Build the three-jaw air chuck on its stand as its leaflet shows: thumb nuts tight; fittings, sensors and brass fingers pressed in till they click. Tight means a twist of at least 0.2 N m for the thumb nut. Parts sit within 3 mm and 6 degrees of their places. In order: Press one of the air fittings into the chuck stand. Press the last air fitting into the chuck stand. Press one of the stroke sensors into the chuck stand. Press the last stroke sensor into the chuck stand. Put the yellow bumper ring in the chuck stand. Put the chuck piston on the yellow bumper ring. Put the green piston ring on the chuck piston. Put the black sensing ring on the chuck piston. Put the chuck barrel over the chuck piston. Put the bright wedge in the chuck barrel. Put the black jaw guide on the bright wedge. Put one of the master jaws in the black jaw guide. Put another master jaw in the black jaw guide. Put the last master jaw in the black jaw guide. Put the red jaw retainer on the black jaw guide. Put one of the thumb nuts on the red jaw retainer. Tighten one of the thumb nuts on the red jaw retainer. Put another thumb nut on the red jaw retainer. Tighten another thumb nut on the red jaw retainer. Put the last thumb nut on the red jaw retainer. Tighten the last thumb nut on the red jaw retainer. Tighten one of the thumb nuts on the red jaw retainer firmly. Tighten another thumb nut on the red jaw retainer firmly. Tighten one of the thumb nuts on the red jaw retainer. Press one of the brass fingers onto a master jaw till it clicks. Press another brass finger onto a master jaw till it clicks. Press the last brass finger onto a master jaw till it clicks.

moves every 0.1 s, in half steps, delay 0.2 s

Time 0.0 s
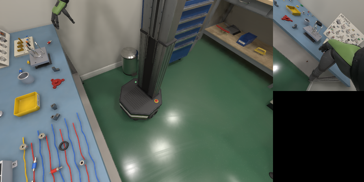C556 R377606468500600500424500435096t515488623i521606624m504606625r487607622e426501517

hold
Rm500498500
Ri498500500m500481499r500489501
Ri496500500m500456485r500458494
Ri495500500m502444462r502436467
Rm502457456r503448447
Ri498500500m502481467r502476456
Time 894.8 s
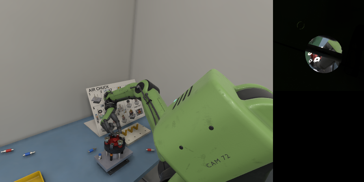C520 R488614407563557447435500424007t515532624i515564626m506544566r490541558e518559408

R505500504498532499500
R503502504495532496500m500501499r500501499
R501502503492530494500t507539478
R501502503490530493500
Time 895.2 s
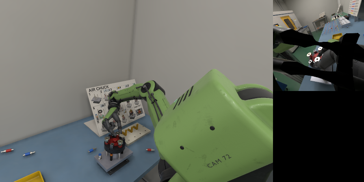C520 R489614407553555436423500436006t513533623i515565626m506544563r490542556e528561410

R499504502488530492500
R499504502486528493500t510538480
R497504501491518496500
hold
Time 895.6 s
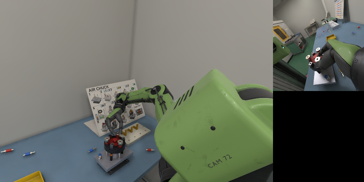C520 R489614407542547422412500453006t511534622i516566626m506545563r490543555e538567412

hold
hold
R500504496494508499500t505521492i504474490
R502504496488516497500t501500500i500499500
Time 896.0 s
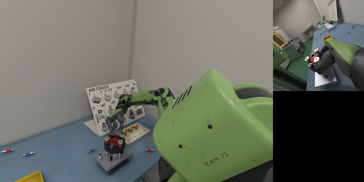C520 R488614408538545419409500458006t513534623i515565626m507545563r490543555e539568413

R504504497485518495500t500499500i500502500
R502506496487514494500t500498500i500503500
R499504497491510496500t501497500i501503500
R498502499495506497500t501493500i500506500m500500502r500499503
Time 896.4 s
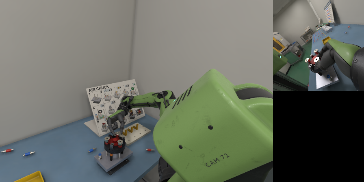C520 R489614408531537412406500467010t512531623i515567626m507545563r490543555e545573413

R500500500t502492501i500504500m500500506r500499505
Rr500499505
Rt501497501m500500506r500499505
Rt501500500i500502499m500500503r500499505
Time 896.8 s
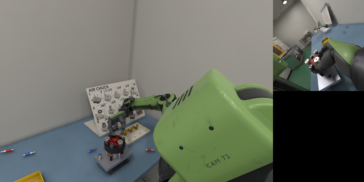C520 R489614408528533410405500470017t514525623i515570626m507545565r490542558e546575413

Rr500499505
Rm500500502r500499503
Ri499502500r500499502
Rm500500502
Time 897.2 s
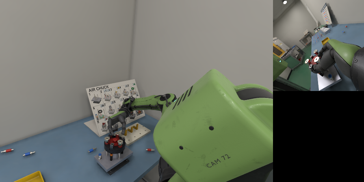C520 R489614408528533410405500470020t515523624i515570625m507544571r490541565e546575413

Ri499502501m500500502
R498500499
hold
Rm500499501
R499500497504496502500
R498496495511486505500
R495494493519480507500
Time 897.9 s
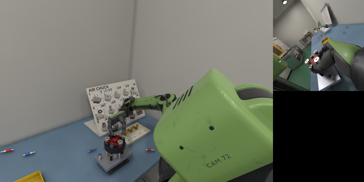C520 R489614408528534410405500470019t515523624i515570625m507544574r490540566e546575413

R494496495519476507500
R496496494516474508500i500503501
R496498494514472507500i500504501
R495498496514472507500
